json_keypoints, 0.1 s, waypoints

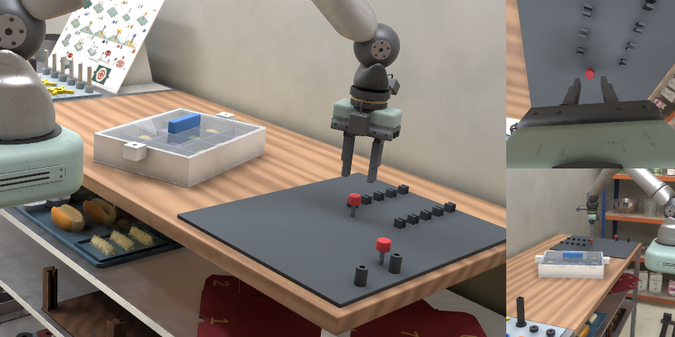R 556 -288 94, 0 0 -100, 33 -94 0, 38. Base. Camera -457 -1086 499, 65 69 -31, 74 -66 8
{"arm": {"points": [556.2, -288.6, 213.5, 546.6, -261.2, 93.6, 565.4, -315.6, 93.4]}, "base": [0.0, 0.0, 0.000]}

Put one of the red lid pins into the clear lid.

{"arm": {"points": [556.3, -287.4, 207.2, 547.0, -261.1, 86.9, 565.9, -315.5, 87.4]}, "base": [0.0, -0.1, 0.000]}
